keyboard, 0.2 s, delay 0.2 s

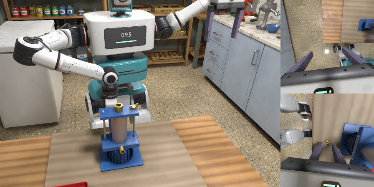R -115 667 835, 0 100 -1, 18 -1 -98, 43. L 348 284 980, 0 100 0, -93 0 -36, 128. Base. Camera 732, 1 50 86, 100 -2 0

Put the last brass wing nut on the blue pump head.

R> f9
